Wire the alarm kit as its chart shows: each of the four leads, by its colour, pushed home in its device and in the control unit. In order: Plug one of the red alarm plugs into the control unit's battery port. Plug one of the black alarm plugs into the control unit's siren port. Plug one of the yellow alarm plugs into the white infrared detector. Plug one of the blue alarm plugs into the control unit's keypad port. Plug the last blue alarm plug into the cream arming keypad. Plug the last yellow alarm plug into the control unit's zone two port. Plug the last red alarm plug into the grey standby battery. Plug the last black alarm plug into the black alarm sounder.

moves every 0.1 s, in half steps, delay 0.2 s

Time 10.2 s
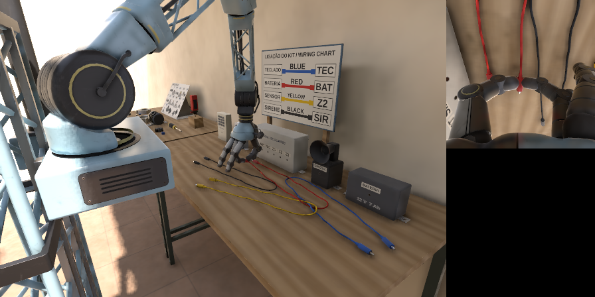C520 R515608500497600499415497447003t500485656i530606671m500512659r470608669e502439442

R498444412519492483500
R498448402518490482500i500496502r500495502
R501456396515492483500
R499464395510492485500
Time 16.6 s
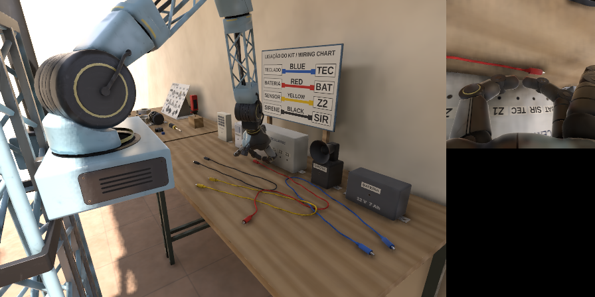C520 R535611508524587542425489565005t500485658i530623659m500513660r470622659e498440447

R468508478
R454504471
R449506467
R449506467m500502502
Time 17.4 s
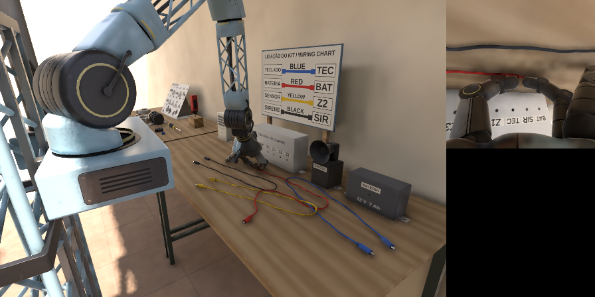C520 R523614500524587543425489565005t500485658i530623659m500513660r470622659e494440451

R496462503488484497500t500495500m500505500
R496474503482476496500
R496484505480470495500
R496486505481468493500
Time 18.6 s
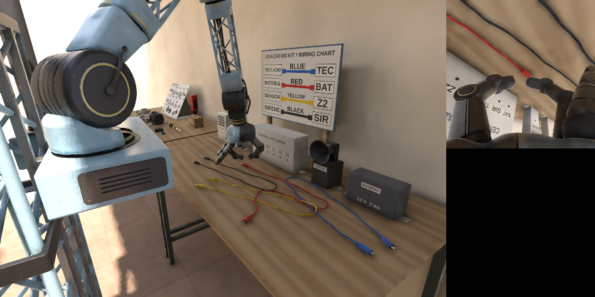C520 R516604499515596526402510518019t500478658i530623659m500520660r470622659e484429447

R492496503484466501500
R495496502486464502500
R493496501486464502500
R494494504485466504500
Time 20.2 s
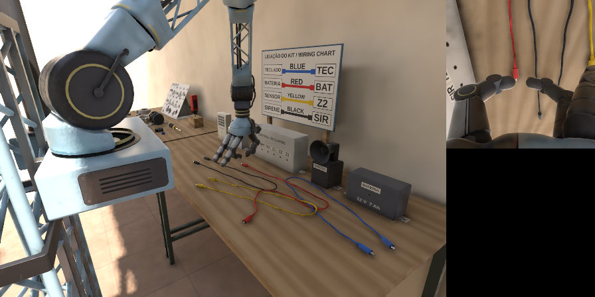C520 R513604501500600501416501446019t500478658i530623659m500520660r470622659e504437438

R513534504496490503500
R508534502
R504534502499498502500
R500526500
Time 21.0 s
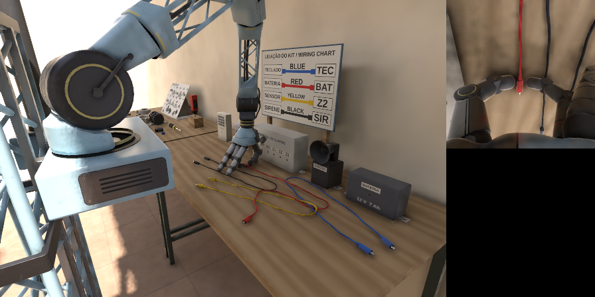C520 R516616502497600497420496440018t500478658i530623659m500520660r470622659e511448442

R498506499t500503501m500495500
Rt500500499i500502498m500496498r500503497
R498506499500500500500t500507495i500499500m500485491r500500499
Rt500514492i500496503m500475484r500497503
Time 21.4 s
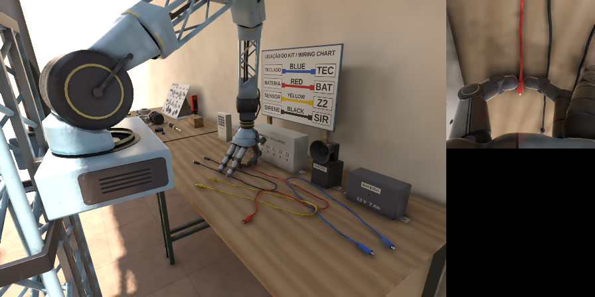C520 R517616502497600498420497440008t500483657i530622659m500515660r470621660e511449442

Rt500516491i500493505m500474482r500493505
Ri500494505m500475483r500491507
Rt500515492i500494504m500477485r500492506
R502506501t500512494m500480488r500492506
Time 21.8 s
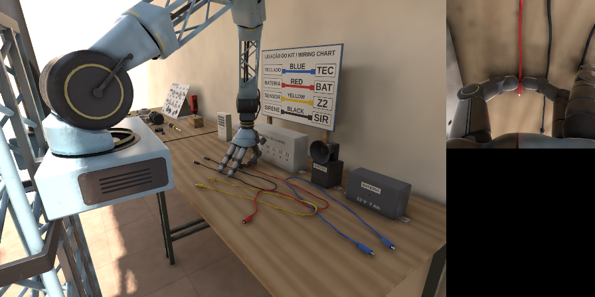C520 R516616502497600497420496440004t500484656i530616665m500512659r470620662e512449442

Rt500510495i500497502m500483490
Rt500508497i500495503m500486493
R502502501t500506498m500489495r500494504
R500488500t500504499i500498501m500493497r500495503
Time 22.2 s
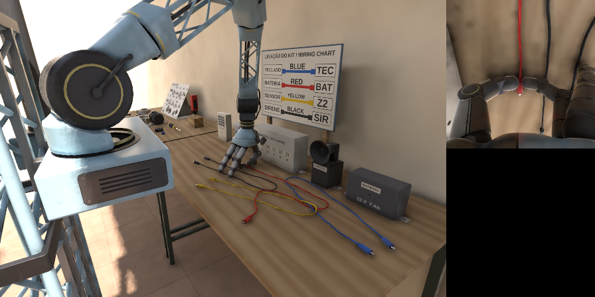C520 R516616502496600497420495440004t500484656i530613666m500512659r470618663e512449442

R500470500501502498500t500502499m500495498r500497502
R499454502507510495500t500503499i500503498
R497448505513520491500i500504497r500502499
R495452511519532487500i500504497r500502498
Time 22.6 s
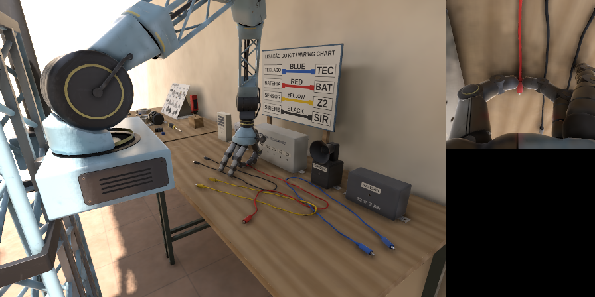C520 R516614502497600497420495440006t500484658i530611668m500513660r470613666e512447440

R495460515524540487500i500504497r500502498
R495466515528544489500
R495470515528544489500
R496472518528546493500
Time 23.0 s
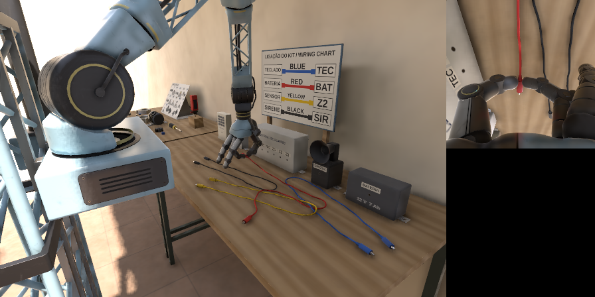C520 R516604505505599510410508458006t500483658i530615665m500513660r470615665e500435440

R493478519525546499500
R498484519521548503500
R497488521517550506500
R495494524514550511500
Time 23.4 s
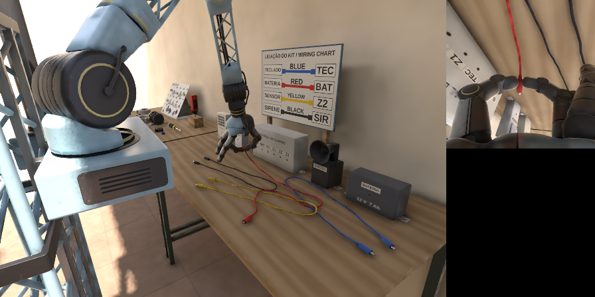C520 R515598509514596525402517492006t500483658i530616664m500513660r470616664e483428445

R494500522513548515500
R500506518510548520500
R497510521511546523500
R499516521509544527500
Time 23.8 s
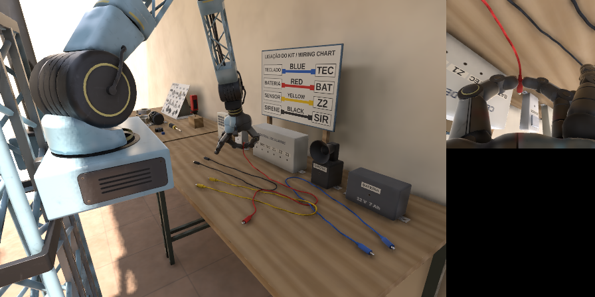C520 R514597513517594530405508529006t500483658i530616664m500513660r470616664e478427448

R498520519509542531500
R499522520509540533500
R502524519508540535500
R506526520507536532500
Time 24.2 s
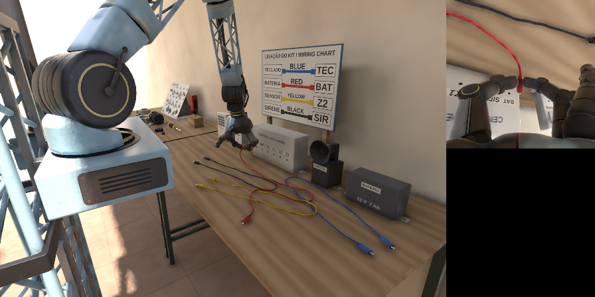C520 R513600517510594532419489558006t500483658i530616664m500513660r470616664e488431446

R514524522506530529500
R521516521504518520500
R526510519
R516506512
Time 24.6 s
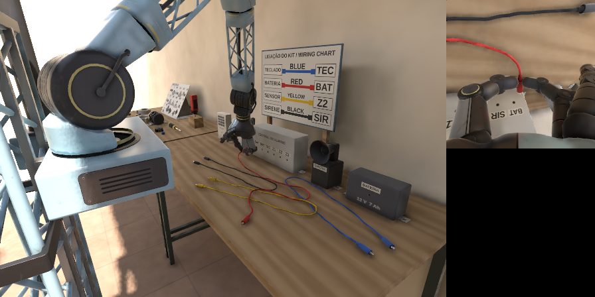C520 R514605522498594534442471576006t500483658i530616664m500513660r470616664e504440441

R507502503502500501500
hold
R501498498
hold
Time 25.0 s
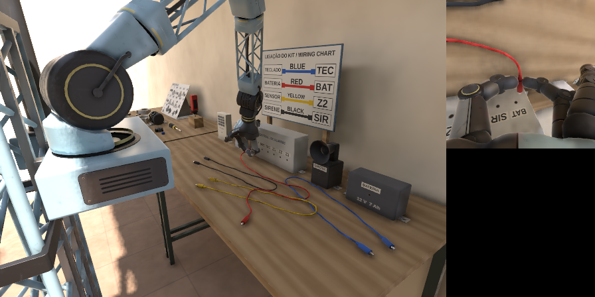C520 R518607525495593535445468577006t500483658i530616664m500513660r470616664e510443439

hold
hold
hold
hold
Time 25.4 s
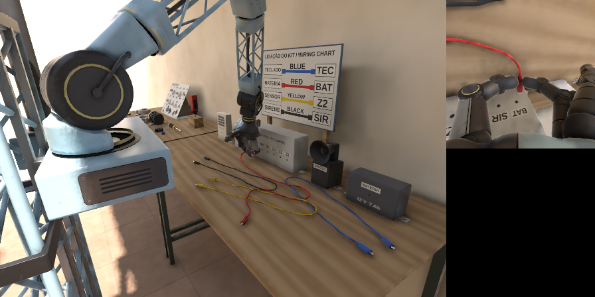C520 R518606524495593536446468577006t500484658i530616664m500513660r470616664e510443439

hold
hold
hold
hold
R500500500
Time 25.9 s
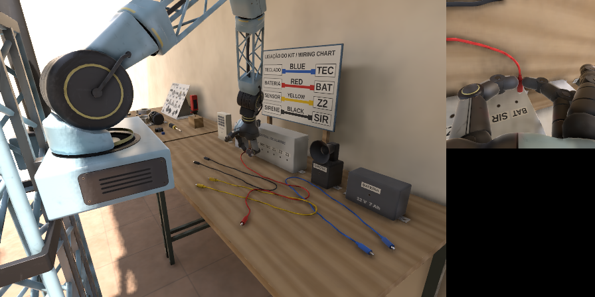C520 R518606524495593536446468577005t500484658i530616664m500512660r470616664e510443439

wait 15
R518494504
R536490508
R537494511
R522502509
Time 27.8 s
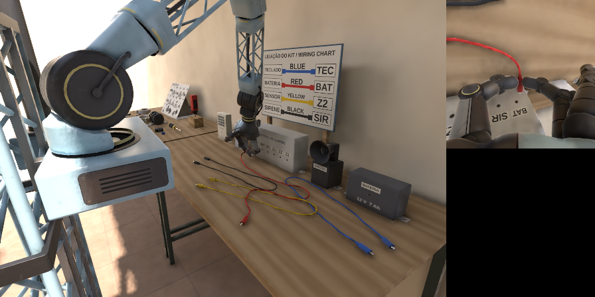C520 R519606525495593536445468577005t500484658i530616664m500512660r470616664e510444438

R512506508
R511504505r500501500
R511502505t500504498m500494498
R509498504i500499501m500494497r500499501
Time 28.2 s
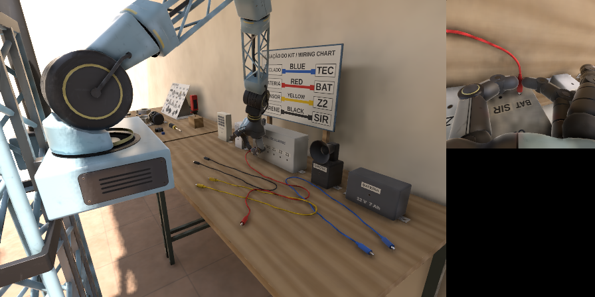C520 R524606527495593535445468577005t500484658i530616664m500512660r470616664e513446438

R506494505501498498500t500505497m500493496
R505490507502496496500t500506497i500498502m500492496
R505488509504494497500i500497502m500491495r500498501
R505488509504494497500t500507496i500498501m500490495r500497502
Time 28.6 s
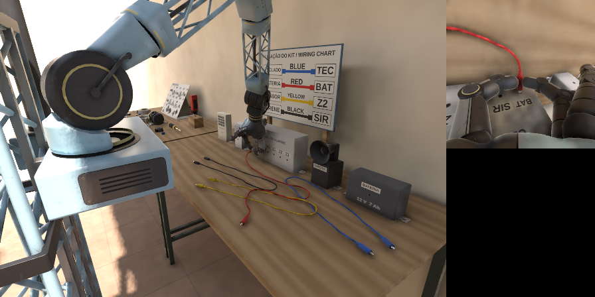C520 R525606528495593536445468577005t500484658i530616664m500512660r470616664e513446438

R509492509
R508494511t500509495i500498501m500490495r500498502
R510496511
R512496512t500510493i500497502m500489494r500497502
